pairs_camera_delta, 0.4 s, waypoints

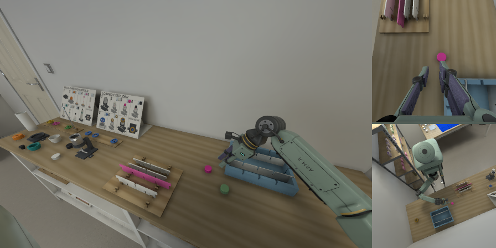R 167 167 556, -44 65 62, 38 -49 79, 24. Base. Camera 1369, 0 -85 -53

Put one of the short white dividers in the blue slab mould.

position x=-155 y=+12 z=-18 rotation rx=+0.5 ry=-1.1 rz=+1.1 | base forward=+0 left=+0 turn_left=+0.0
